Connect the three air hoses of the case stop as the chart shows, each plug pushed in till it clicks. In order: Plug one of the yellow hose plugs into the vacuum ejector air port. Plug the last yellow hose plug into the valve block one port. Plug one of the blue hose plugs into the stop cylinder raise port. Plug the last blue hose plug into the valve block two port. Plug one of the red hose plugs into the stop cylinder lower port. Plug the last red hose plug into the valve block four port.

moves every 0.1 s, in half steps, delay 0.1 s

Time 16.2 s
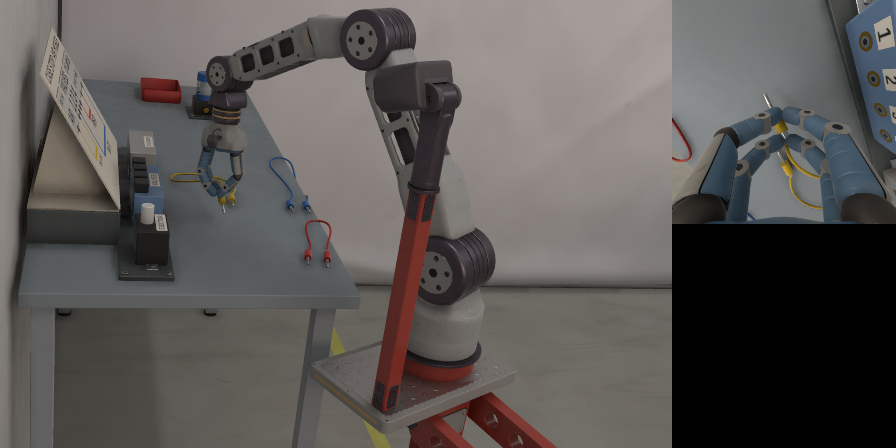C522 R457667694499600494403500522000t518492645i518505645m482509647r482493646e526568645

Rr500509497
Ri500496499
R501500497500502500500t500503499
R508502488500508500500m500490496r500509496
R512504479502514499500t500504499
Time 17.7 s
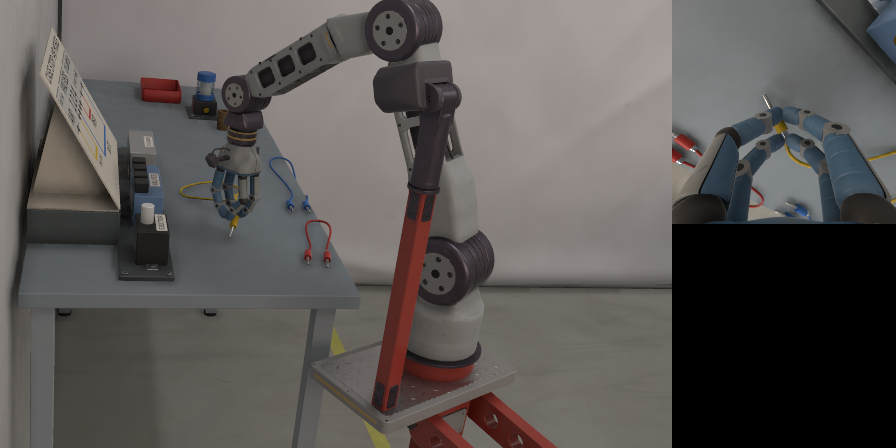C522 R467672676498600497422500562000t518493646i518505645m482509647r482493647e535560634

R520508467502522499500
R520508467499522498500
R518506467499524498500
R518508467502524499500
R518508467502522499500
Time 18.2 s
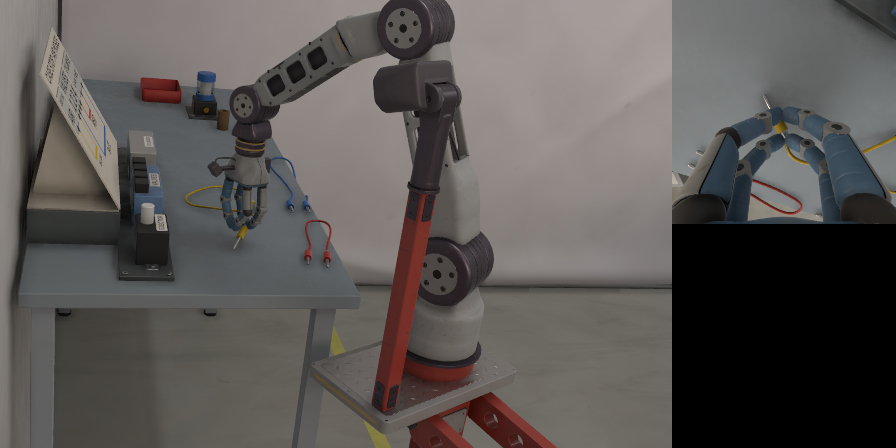C522 R472674666498600499439500579000t518493646i518505645m482509647r482493647e541557628

R518508467500522500500
R518508467499522498500
R518506467501524497500
R520508467502524499500
R520508467502522499500
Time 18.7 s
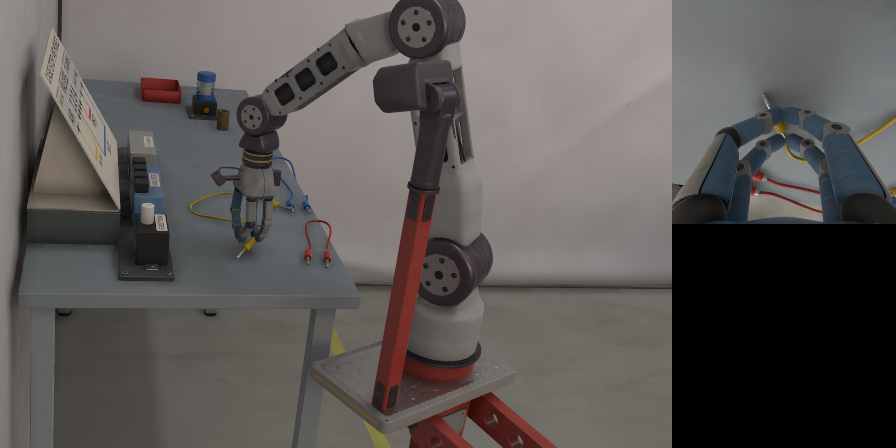C522 R477676658499600500455500589000t518493646i518505645m482509647r482493647e544556624

R518508467499522498500
R514508469499522498500
R503510468500520500500
R490512469500516500500
R470512478
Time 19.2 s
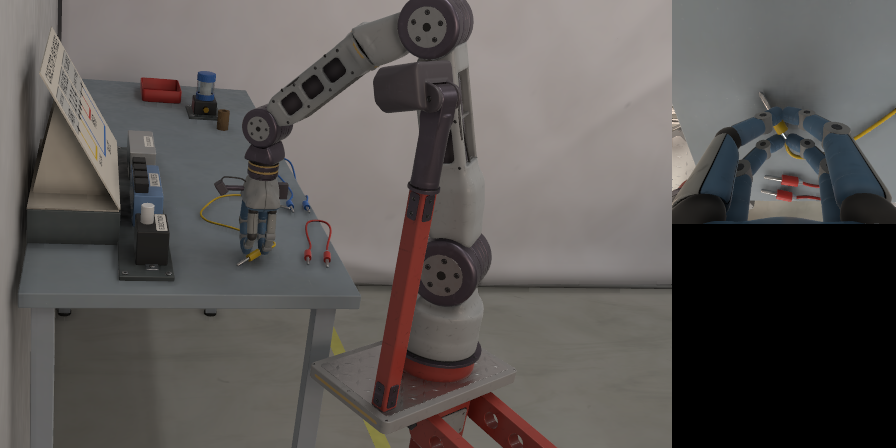C522 R480678649499600500474500596000t518493646i518505645m482509647r482493647e547555621

R457512487
R456512490
R465508492500502500500
R480506496
R493504499500500500500
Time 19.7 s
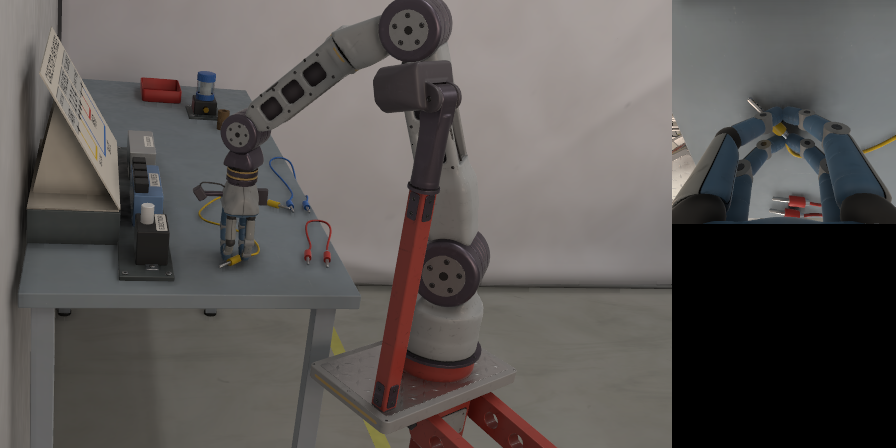C522 R470681646500600500476500597000t519493646i518505645m482509647r482494646e539557622

R500502500
Rt500504499i500494498m500488495r500510496
Rt500504498i500494497
Rt500500499i500499498m500494496r500504497
Rt500492500i500508500m500504498r500493499
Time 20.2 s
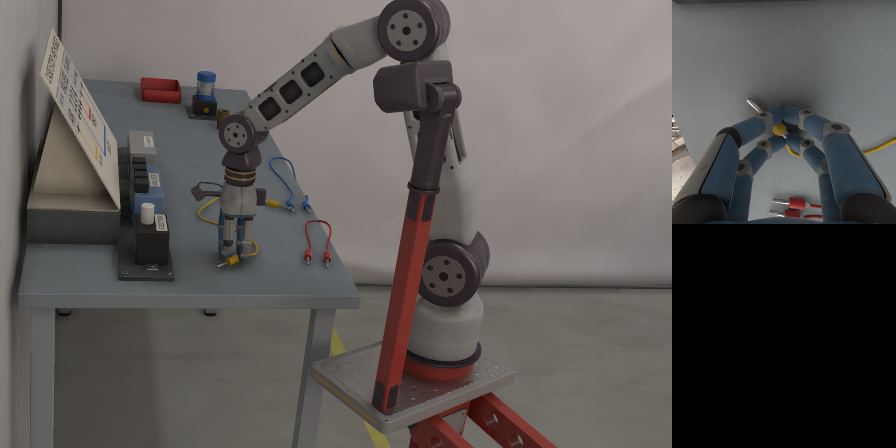C522 R470681646500600500476500597000t519493645i518506645m482509647r482494646e538557622

Rt500488501i500513502m500510499r500487500
Rt500488502i500512502m500511500r500487501
Rm500508501
Rr500496501
Rr500499500
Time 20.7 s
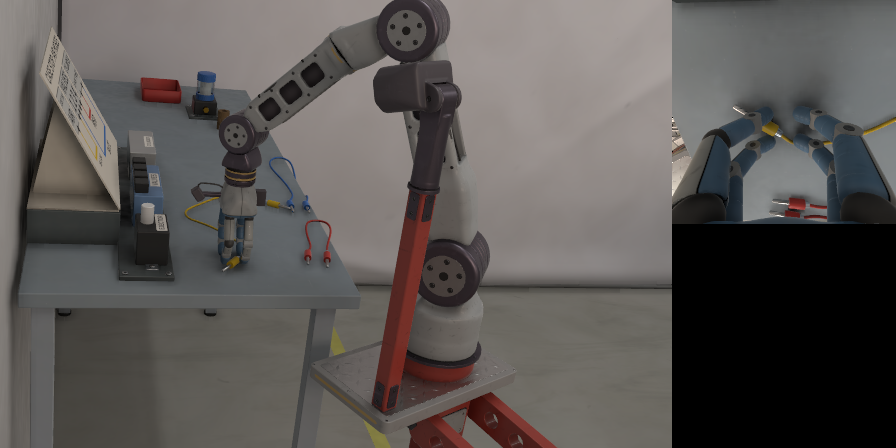C522 R470681646500600500476500597022t519481647i518519646m482519647r482481647e538557622

hold
hold
R500496500t500501500
R500478500
R505460502
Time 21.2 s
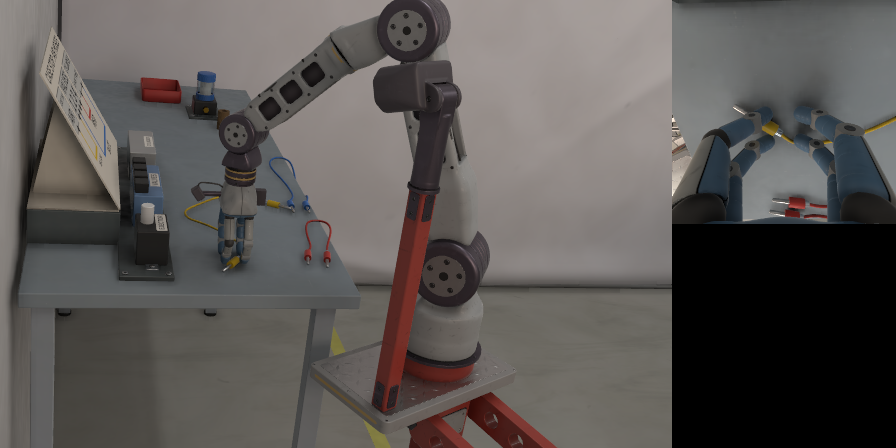C522 R470680646500600500476500597022t519481647i518519646m482519647r482481646e538557622

R527454507501500497500
R545458512502500495500
R545470512502500495500
R535482508502500495500
R520492504
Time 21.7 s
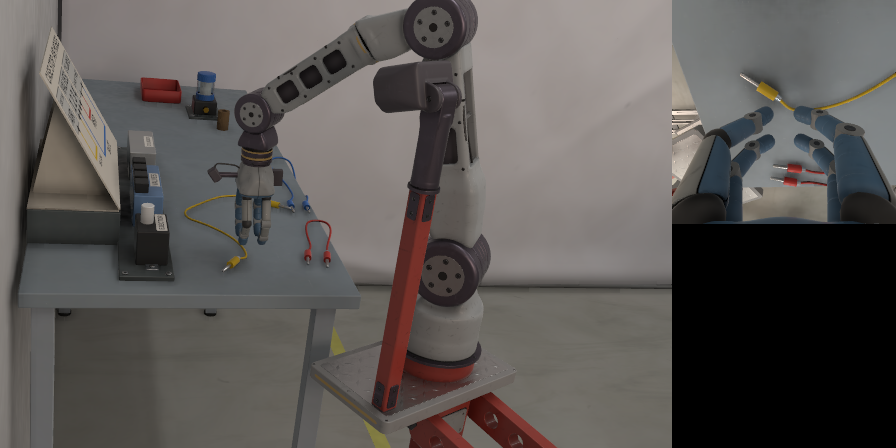C522 R479670648503600501476500597022t519481647i518519646m482519647r482481646e549554619

R507498501499500498500
hold
hold
hold
R497502497500490500500
R493506494500478500500
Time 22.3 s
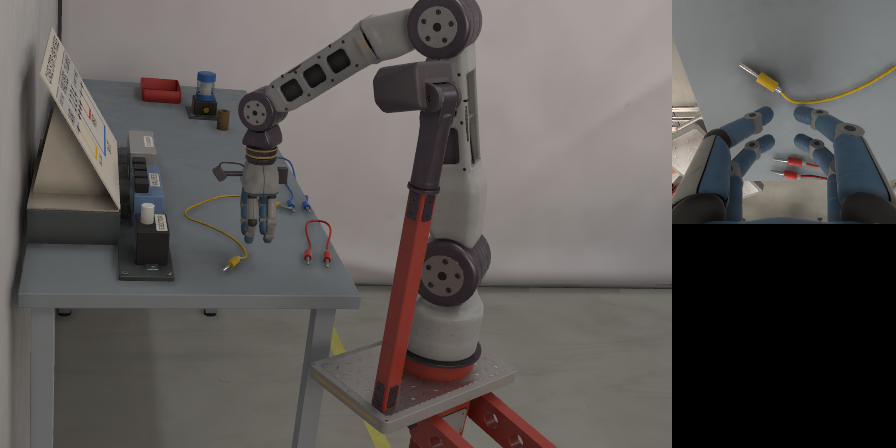C522 R480670648504600501476500597022t519481647i518519646m482519647r482481646e550554618

R490508492500470500500
R490508492499468503500
R488510492499466503500
R490510492500464500500
R490510492500464500500
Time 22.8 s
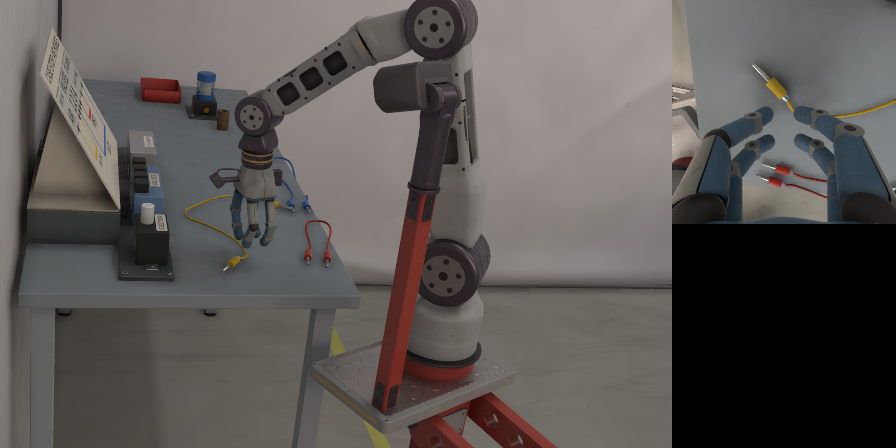C522 R477672646503600502449500586022t519481647i518519646m482519647r482481646e547554619

R490510492498466501500
R490510492498466501500
R490508492498464501500
R490508492498464501500
R487510491500466500500
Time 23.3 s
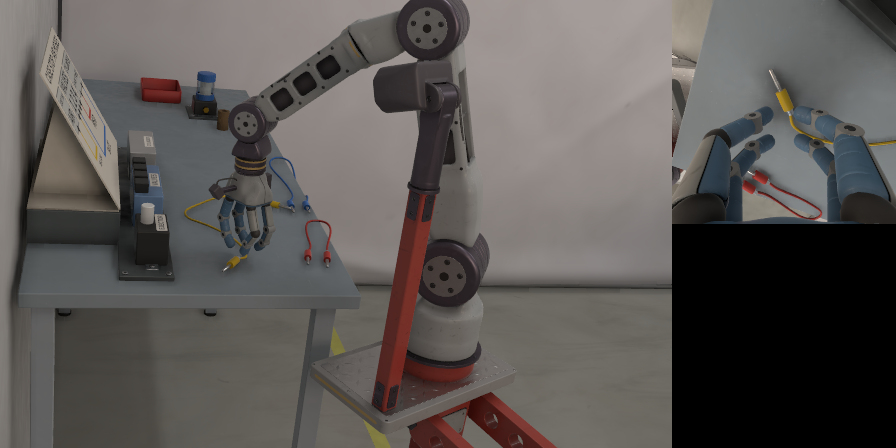C522 R475674644502600502425500567022t519481647i518519646m482519647r482481646e545555619

R487510491500466500500
R490512492498466501500
R493516494498470501500
R493522494498478501500
R497526497500488500500
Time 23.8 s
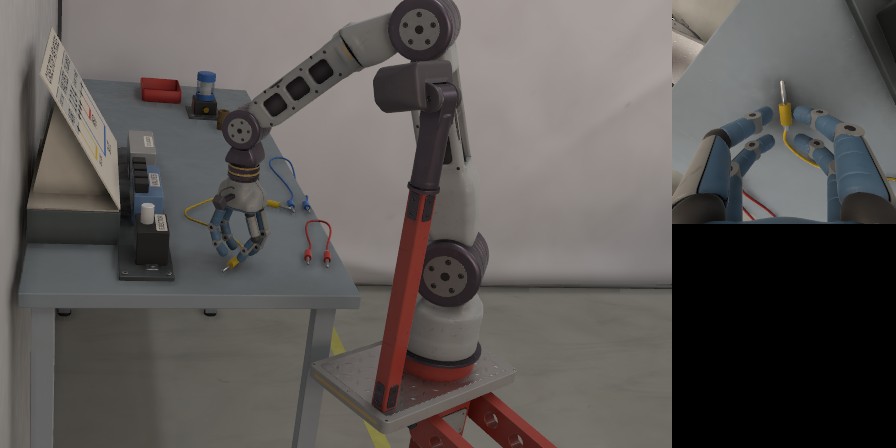C522 R472677642501600502409500540022t519481647i518519646m482519647r482481646e542556619

R499524498
R500514500
hold
hold
Rt500499500
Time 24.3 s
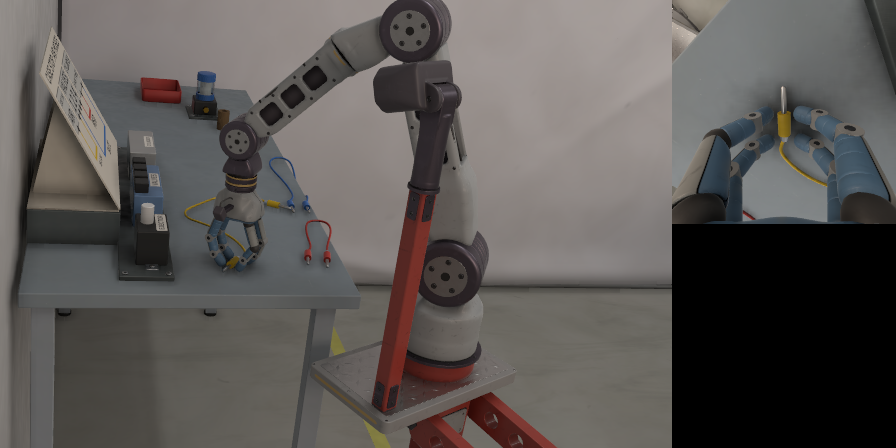C522 R471682641501600502407500536021t519481647i518519646m482519647r482481646e539557620

hold
Ri500501501
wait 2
R500500500504500498500t500504500i500497500m500497500r500503500
R499500498508500498500t500506500i500495500m500495500r500505500
R499502498m500495500
Rt500506500i500495500m500495500r500505500
Rt500505500i500495500m500495500r500505500
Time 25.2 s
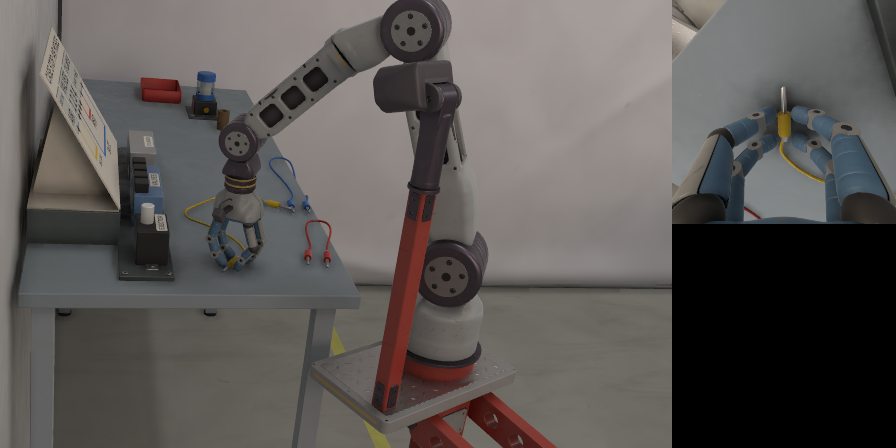C522 R471682641501600505407500536013t519486647i518515647m482515647r482485646e539557619

Rt500501500i500500499m500495500r500505500
R501504502i500500499m500495500r500505500
Rm500495500r500505500
Rt500506498i500493498m500494497r500505497
Rt500513495i500482494m500484492r500516492
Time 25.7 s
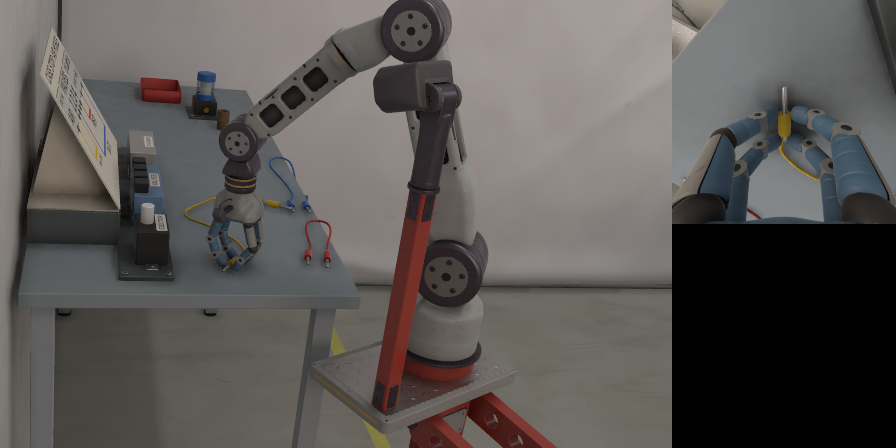C522 R471682641502600505407500536012t519487647i518516646m482511648r482489647e539557619

Rt499520491i500473488m500475486r500525486
Rt499520490i500472486m500474485r500527485
Rm500474485
R500502500t500520490
hold
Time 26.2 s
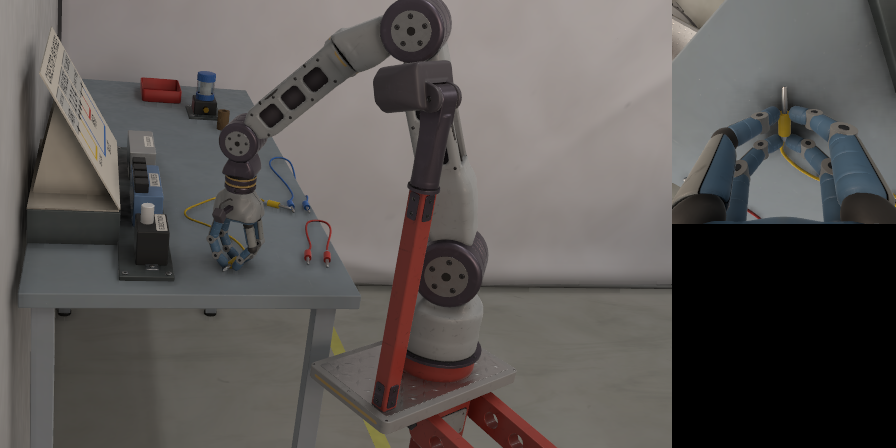C522 R472682641502600505407500536008t519489646i518513646m482509646r482491646e539557619

R500498500
R498480501500502500500
R499460503498506501500t499517492i500476488m500478488r500522488
R497452503496522502500t499514494i500480491m500482491r500518491
R494456507493538503500
R493468508490550507500
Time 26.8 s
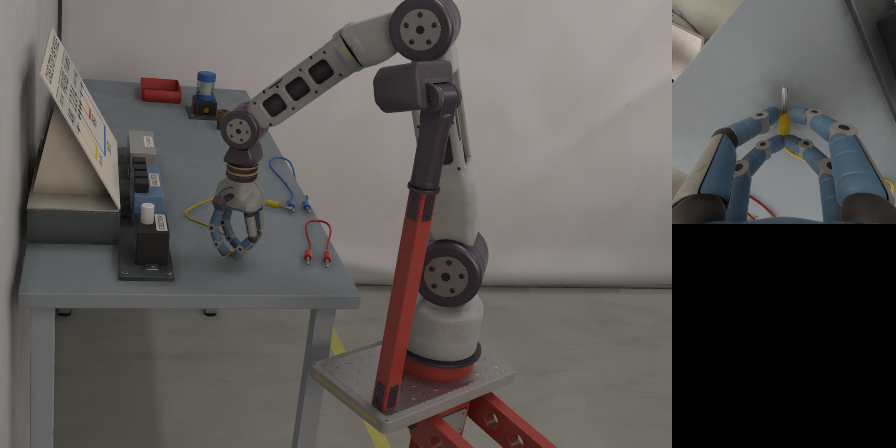C522 R471675642501600503409500542008t519489647i518513646m482506645r482494645e543556618

R493480508488556508500
R493488508491556509500
R493490508492556510500
R494488507492556512500t500516492i500478489m500482490r500517490
R490492507494554511500
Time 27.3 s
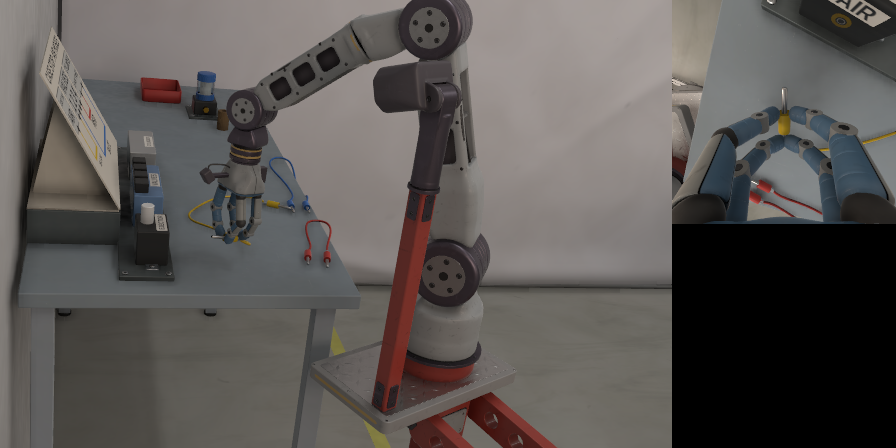C522 R469669643493600495441500581009t519489647i518513646m482506645r482494645e547555619

R477506502496548511500t500517492i500476489m500481490r500519490
R461520496497538508500t500518492i500475488m500480489r500520489
R459524492498520505500
R466522493499506503500t499518491
R480512496
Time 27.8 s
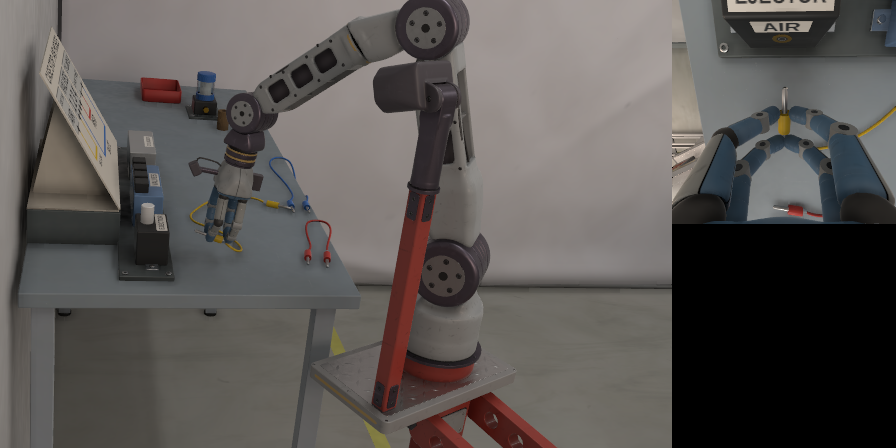C522 R461672643483598495475500597008t519489647i518513646m482506645r482494645e543556620

hold
hold
hold
hold
R492502497502500495500
R484504494503498488500
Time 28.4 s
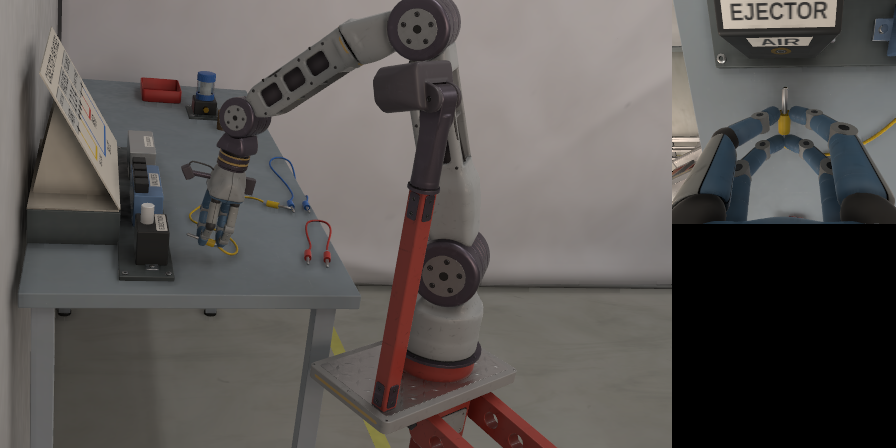C522 R459673643483598495475500597008t519489647i518513646m482507645r482494645e542556620

R477504493505496482500
R477502493505496482500
R477504493505498482500
R477504493504498485500
R477504493504498489500
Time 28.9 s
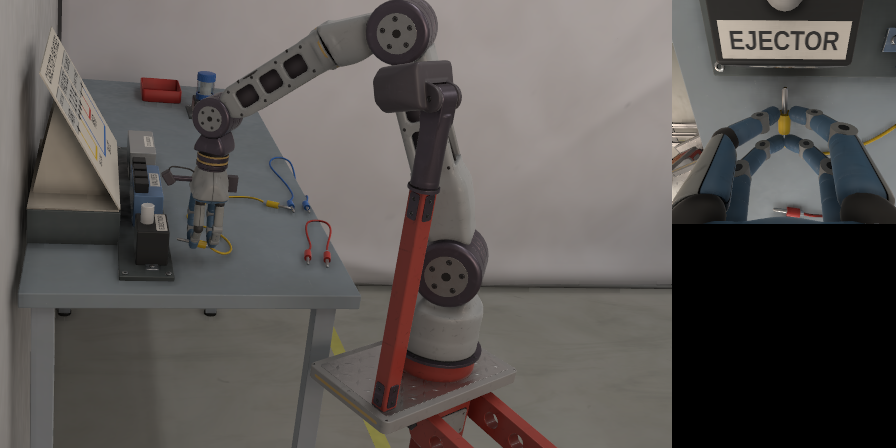C522 R454674641497600499473500596008t519489647i518513646m482507645r482494645e532559621

R477502493502498495500m500479488r500521488
R480500496
R483500497
R489500496500500500500t500518491i500474487m500477487r500522487
hold
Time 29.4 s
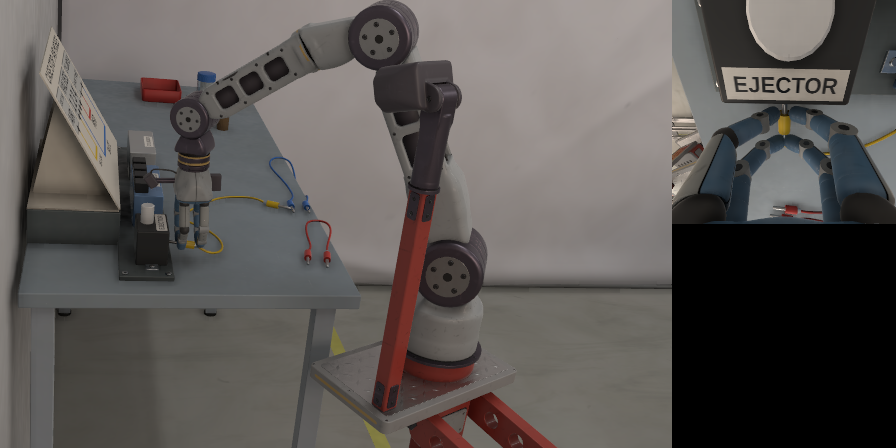C522 R449674640502600501472500596008t519489646i518514646m482507645r482494645e525562621

Rt500519491i500473486m500476486r500523486
hold
R496500500
R493496499
R488492497
R482492495500500500500
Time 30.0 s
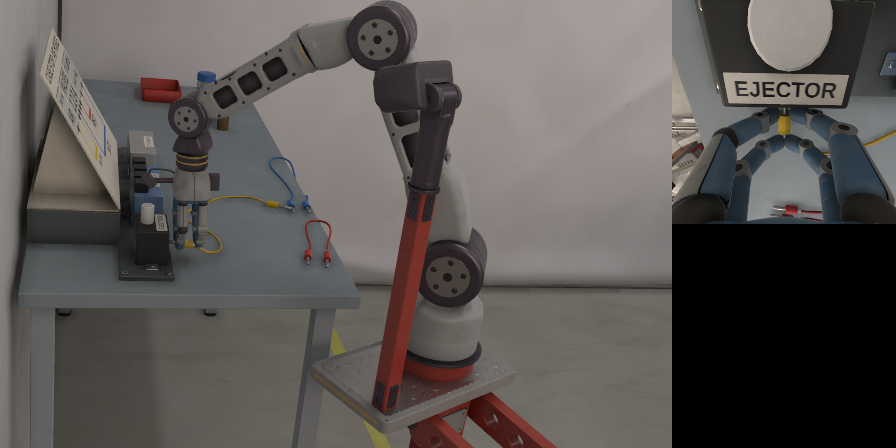C522 R448674640503600501472500596008t519489647i518513646m482507645r482494645e525562621

R478494495
hold
R488502497t500510494i500483491m500479488r500521488
Rt500509494i500481490m500477486r500522487
hold
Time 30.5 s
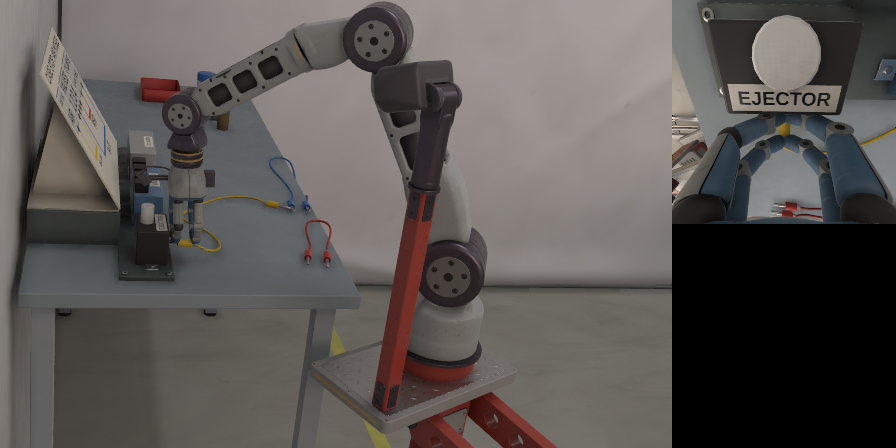C522 R447673639504600501472500596000t519497643i518507643m482507645r482494645e524563621

Rt499506497i500487494m500483491r500516491
Rt499502500i500493498m500489495r500510496
R489502496t499500500i500496499m500493496r500506497
R495502498t500496501i500500501m500497498r500502498
R502502499t500490503i500506502m500505500r500494501
R502502499t500487503i500511503m500511501r500489501
R502502499t499487503i500512503m500512502r500488502
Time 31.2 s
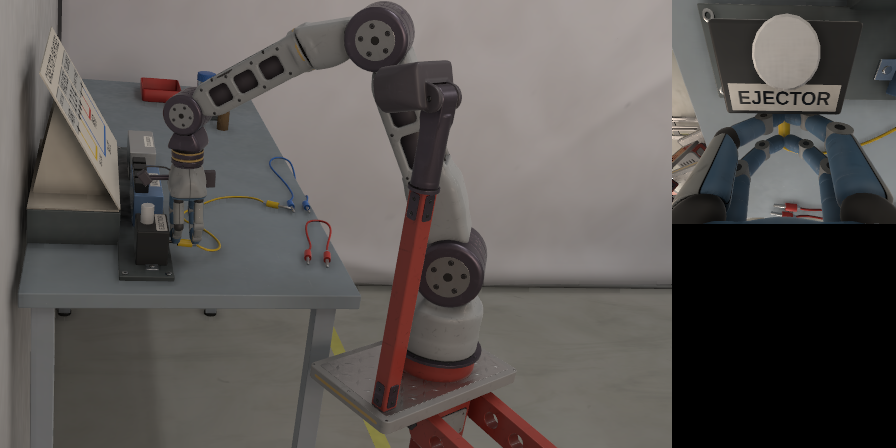C522 R447673639503600501472500596001t519491645i518508644m482508645r482492645e525563620

Ri500512503m500511501
Rt500498501i500513504m500511502r500497501
Ri500514504m500511502
R503502505t500501500i500515505m500512503
R518502510i500516506
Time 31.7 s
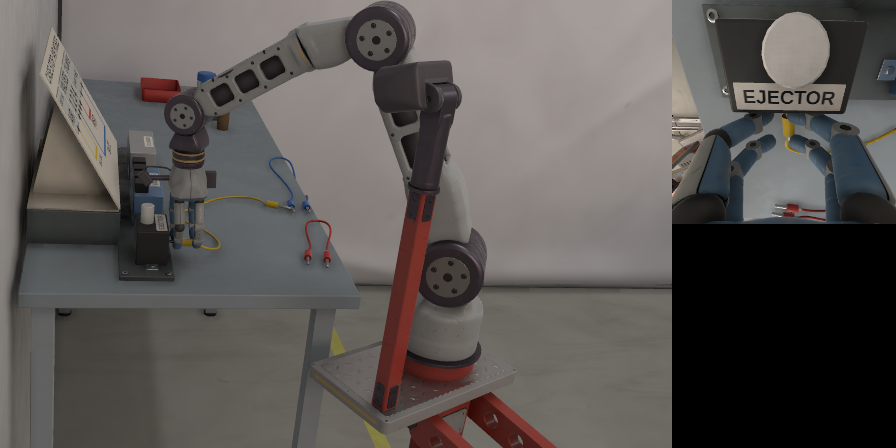C522 R447673639503600500472500596013t518482647i518511644m482514645r482482647e525563620

R535502508500502500500i500501501m500500501
R546500510502504499500i500495499m500495500
R550500512501506497500i500493498m500494499
R545500512
R535502508
